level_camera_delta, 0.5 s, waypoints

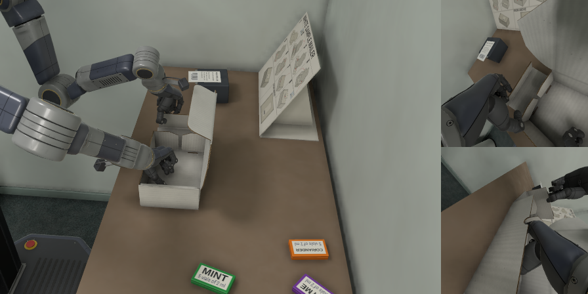R -117 878 953, 43 90 1, 7 -4 100, 48, tips 13 17 124, 21 79 124, 6 83 125, -10 41 65, -21 39 58. L -120 798 1124, -8 99 -15, -46 -17 -87, 29, tips 16 -17 107, 16 -77 108, 6 -43 75, -10 -40 66, -21 -39 60. Base. Camera 895, 3 62 78, 100 -4 0

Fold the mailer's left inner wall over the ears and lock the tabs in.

R500515496497500501507t502495501i503503501m500500500r500500500l500500500 L501510495500500500499t500500500i500501500m500500499r500500500l500500500 B500500500
